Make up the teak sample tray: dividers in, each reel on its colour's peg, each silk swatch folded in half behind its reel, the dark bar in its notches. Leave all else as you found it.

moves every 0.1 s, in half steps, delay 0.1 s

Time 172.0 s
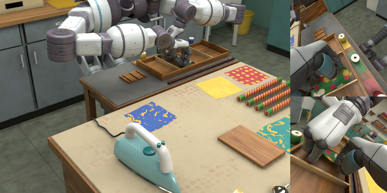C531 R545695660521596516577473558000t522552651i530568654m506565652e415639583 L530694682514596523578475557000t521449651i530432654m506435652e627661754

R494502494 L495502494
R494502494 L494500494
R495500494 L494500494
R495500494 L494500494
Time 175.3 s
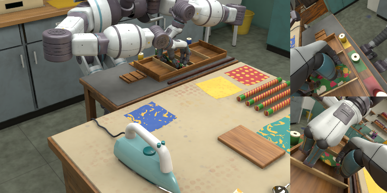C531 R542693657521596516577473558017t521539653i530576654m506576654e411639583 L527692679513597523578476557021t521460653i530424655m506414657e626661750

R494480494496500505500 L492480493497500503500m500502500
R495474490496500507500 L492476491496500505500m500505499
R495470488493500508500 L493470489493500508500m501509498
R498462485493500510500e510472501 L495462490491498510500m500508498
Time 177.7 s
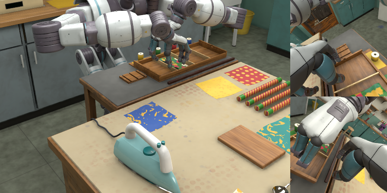C531 R533677619505600504578493562049t521523653i530593654m506593654e401632585 L516676642499600508578496562050t521477654i530407655m505407655e619658722

R477504405497498501500 L475502404496498501500
R479502405 L476502402496498501500
R480504404497498503500 L478504403494498500500
R479502405 L475504404e462494436
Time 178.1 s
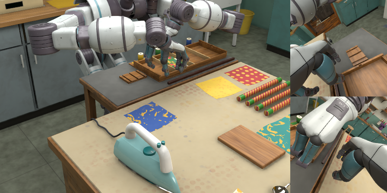C531 R528677599504600503577495563050t521523653i530593654m506593654e398634586 L511677622499600506578497563050t521477654i530407655m505407655e611658707

R479502405e498510499 L475502404494498500500
R477502405499500502500e505512497 L475502404
R477504405497498503500e507506498 L477504405494498498500
R480500404e511502497 L478502403494498498500
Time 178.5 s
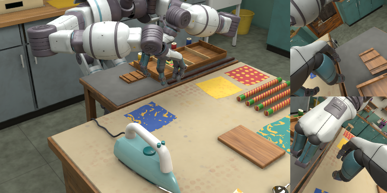C531 R523678579503600503577496564050t521523653i530593654m506593654e398636586 L506677602499600504577498564050t521477654i530407655m505407655e602657693

R481502406 L476502402494498500500
R479504407 L475504404494498500500
R480504410497498503500 L477504407
R481510414 L479508414
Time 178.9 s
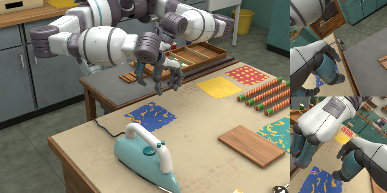C531 R519679559502600502576497565050t521523653i530593654m506593654e401636585 L501678582499600501577500564050t521477654i530407655m505407655e591656681

R483516426 L480518424496498501500e456500461
R484524436 L483526434
R487532448 L486534443496498499500
R490538457 L486538452
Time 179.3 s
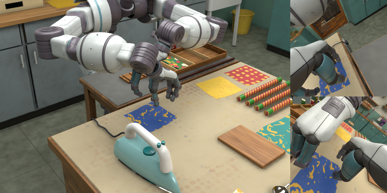C531 R515683546501600501576498565050t521523653i530593654m506593654e405638584 L497683568499600500576500565050t521477654i530406655m505407655e581657672

R490538463 L487538460
R493534470e512522495 L490534465
R494524479e507514498 L493524475
R496516486e504508499 L496516486
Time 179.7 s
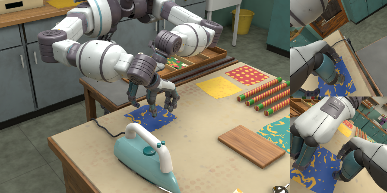C531 R513691539501600501576499565050t521523653i530593654m506593654e408642584 L495690561500600500576500565050t521477654i530406655m505407655e576660669

R498504493 L499506496
hold
L500500500
hold
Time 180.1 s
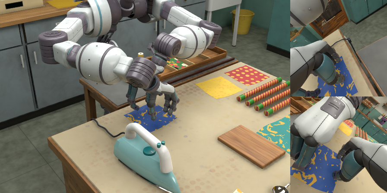C531 R513691539501600501576499565050t521523653i530593654m506593654e408642584 L495691560500600499576501565050t521477654i530406655m505407655e575660669

R500500500500498500500
R500502500 L500502500
R500504500 L500504500
R500508500 L500508500
R499512502 L498512499
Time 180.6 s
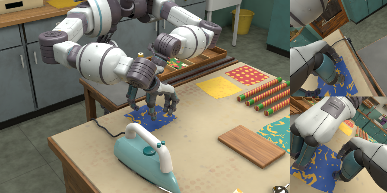C531 R513692538501600501575499566050t521523653i530593654m506593654e408642584 L495691560500600499576501565050t521477654i530406655m505407655e575661669

R499516502 L500516500
R497518501 L500518500
R497516501 L500516500
R499514502 L500514500
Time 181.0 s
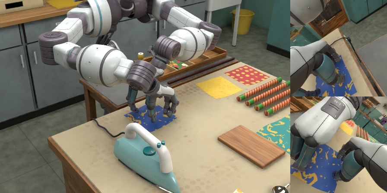C531 R513695539501600501575499566050t521523653i530593654m506593654e407643584 L495694560500600500576501565050t521477654i530406655m505407655e575663669

R500512500 L500510500
R500510500 L500508500
R500508500 L500508500
R500506500 L499508502
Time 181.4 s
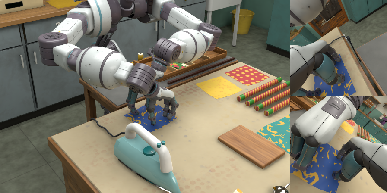C531 R513697539501600501575499566050t521523653i530593654m506593654e407644584 L495696560500600499576501565050t521477654i530406655m505407655e575664669

R500504500
R500504500 L500506500
Lt501501500
hold
Rt501500500
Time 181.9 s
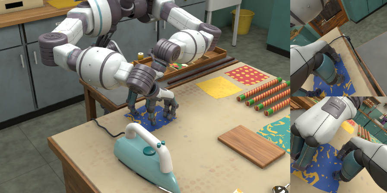C531 R513698539501600500575499566050t521523653i530593654m506593654e407644584 L495697560500600499576501565050t521477653i530407655m505407655e575664669

Lt501501500i500501499
Rt501502500i500499500m500499500 Lt501498500i500503500m500502500
Rt500505500i500496500m500495500 Lt501495500i500505500m500505500
hold
Rt500505500i500496500m500495500 Li500505500m500505500
Rt500505500i500496500m500495500 Lt500495500i500505500m500505500
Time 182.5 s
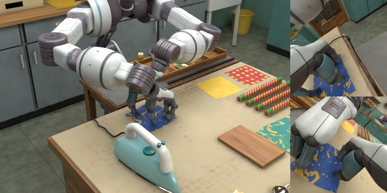C531 R513698539501600500575499566041t521527653i530589654m506588654e407644584 L495697560500600499576500565042t521474653i530412655m505412655e575664669

Ri500496500m500495500 Li500505500m500505500
Rt500505500i500496500 Lt500495500
Rt501504499i500498500m500499500 Lt500494500
Rt501513497i500493498m500496498 Lt501491498i500505499m500503499
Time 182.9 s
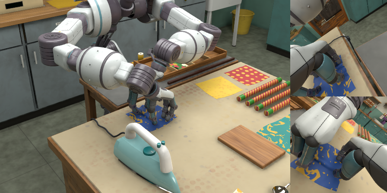C531 R513698539501600500575499566033t521531653i530584654m506583654e407644584 L495697560500600500576500565035t521472654i530416655m506417655e575664669

Rt502520495i500488497m500493498 Lt502483496i500511497m500506498
Rt501516496m500494498 Lt502483496i500512497m501506498
Rt501507499i500496500m500497500 Lt501491498i500506499
Rt500498502i500501501 Lt499501501i500500501m500501501
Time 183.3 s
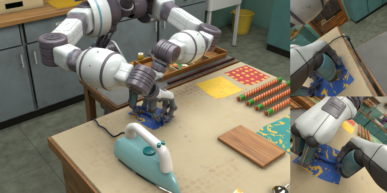C531 R513698539501600501575499566006t523549649i530573652m506577652e407644584 L495697560500600500576501565009t523455650i530428652m506423652e575664669

Rt499494502i500503501m500500501 Lt499505502i500497501
Rt499494502i500502501m500499501 Lt499505502i500497501
Rt499495501 Lt499504501i500498501m500501500
Rt499496501i500501501 L500502500t499504501
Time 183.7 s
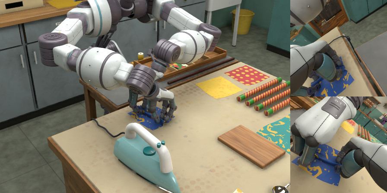C531 R513698539501600501575499566014t522542652i530576653m506577654e407644584 L495697560500600499576501565014t522458652i530425653m506423654e575664669

Ri500501501 Lt499504501i500499501m500500501
Rt500497501 Lt500504501
Ri500501500
hold
Lt500502501
Rt500504500i500497500m500499500 Lt500497500i500502500m500502500
Rt501511497i500492498m500496499 Lt501489497i500507498m500505498
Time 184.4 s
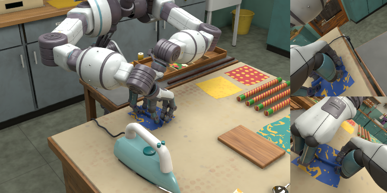C531 R513698539501600501575499566016t522540652i530577654m506576654e407644584 L495697560500600499576501565017t522461653i530425654m506424654e575664669

Rt502519494i500487496m500494498 Lt502481494i500513496m500508497
Rt502518494i500488496m500493498 Lt502481494i500513496m500507498
Lm500505499
Rt501511496m500497499 Lt501489496
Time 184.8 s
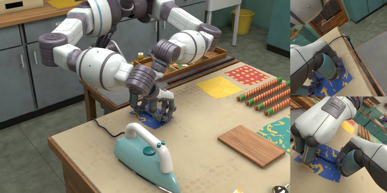C531 R513698539501600501575499566000t523552650i530570652m506569652e407644584 L495697560500600499576501565000t523450650i530432652m506432652e575664669

Rt501511496i499491497m500497499 Lt501488496i499510497m500503500
Rt501511496i499490497 Lt501487496
Rt501511496m500498500 Li499511496m500503499
Rt502512495i500489496m500498500 Lt501486495i499512496m500503499
Lt502485495i500513495
Rt502513495i500489496m500498500
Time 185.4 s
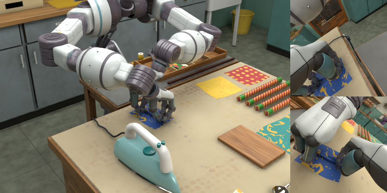C531 R513698539501600501575499566000t522552650i530570653m506566651e407644584 L495697560499600499576501565000t522449650i529432653m506436651e575664669

R500498500 L501500498i500513495m501502499
R500494500 L500496500t502485494i499514495m501503499
R500488500i499488496 L500490500t502485494
R500486500t501514495m500498499 L500486500e503486499
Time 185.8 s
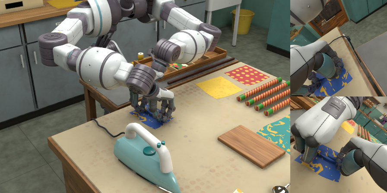C531 R513697539501600501575499566000t522552650i530569653m506565652e407644584 L495696560500600499576501565000t521449651i531433654m506436652e575664669

R500484500 L500484500t502484494m500503499
R500482500 L500482500
R499478502500502500500i499487495 L501478503i499514494
R499476504500504500500m501497499 L503474505500502500500m500504499
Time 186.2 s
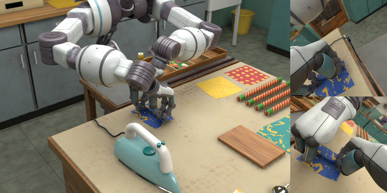C531 R513693539501600501576499565000t522553650i530569654m506565652e407642584 L495693560500600499576501565000t521449651i531433654m506436652e576661669

R498470506500506500500 L505468510500506500500
R501464509500506500500t502515494 L507464513500508500500
R501460511500508500500m500497499 L508462515500508500500t502483494
R501460511500508500500 L509458518500508500500i498515494
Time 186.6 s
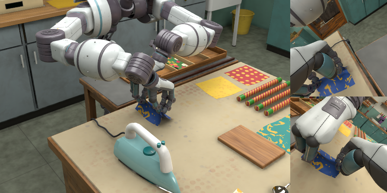C531 R513686541501600501579499562000t522552650i529569654m506565652e405639584 L496685563500600499579501562000t522449651i531433654m506437653e577659669

R499458510500508500500 L509458519500510500500e511476505
R500458513500510500500 L509458518500510500500
R500456513500510500500 L509456518502510501500t503483493i499516494m500504498
R499460510500508500500e489492503 L507460517502508501500
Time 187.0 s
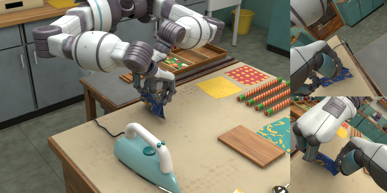C531 R513677543501600500583499556000t522552650i529569654m506565652e402635585 L498677567500600499583501556000t521448651i530433654m506437653e579654670

R500466508502508501500 L506464514502508501500
R500476506502506501500 L505476510t503482493m501504498
R501480504501504498500 L505480506500504500500
R499492504 L503492505
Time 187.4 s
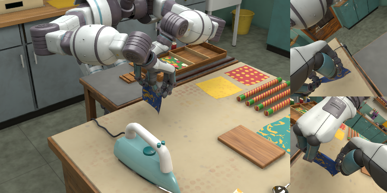C531 R513672545501600501585499553000t522552650i529569654m506565652e400634585 L499671569499600499585501553000t521449651i531433655m506437653e580652671

Lm500505498e501492503
hold
R501500498
hold
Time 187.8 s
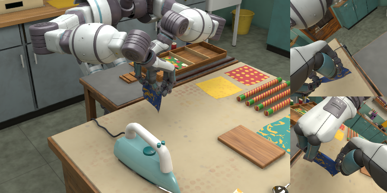C531 R513671545501600501585498552000t522552650i529569654m506565652e400633586 L499670569499600499585501552000t521449651i531433655m506437653e580651671

hold
hold
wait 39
B500500504
B500500513
